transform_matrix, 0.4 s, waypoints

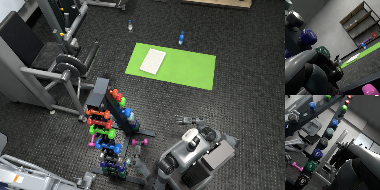R 349 -185 356, 52 58 -63, 41 48 78, 52, tips 17 12 123, 27 81 125, 6 81 124, -22 144 97. L 456 224 158, 55 -49 -68, -58 37 -73, 50, tips 17 -13 124, 26 -79 125, 6 -80 125, -13 -40 66. Base. Camera -115 509 2234, 43 -27 -86, -58 -81 -4
right matrix: -0.750 0.413 0.516 0.349 0.661 0.475 0.581 -0.185 -0.005 0.777 -0.630 0.356; gripper: 0.052; thumb: 0.017 0.012 0.123; index: 0.027 0.081 0.125; middle: 0.006 0.081 0.124; ring: -0.022 0.144 0.097
left matrix: -0.605 -0.580 0.545 0.456 -0.792 0.367 -0.487 0.224 0.082 -0.727 -0.682 0.158; gripper: 0.050; thumb: 0.017 -0.013 0.124; index: 0.026 -0.079 0.125; middle: 0.006 -0.080 0.125; ring: -0.013 -0.040 0.066
base: 0.000 0.000 0.000

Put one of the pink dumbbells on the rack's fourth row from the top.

right matrix: -0.750 0.413 0.516 0.349 0.661 0.475 0.581 -0.185 -0.005 0.777 -0.629 0.356; middle: 0.006 0.080 0.124
left matrix: -0.557 -0.655 0.511 0.473 -0.830 0.436 -0.347 0.229 0.005 -0.618 -0.786 0.126; gripper: 0.052; index: 0.027 -0.081 0.125; middle: 0.006 -0.081 0.124; ring: -0.013 -0.040 0.067
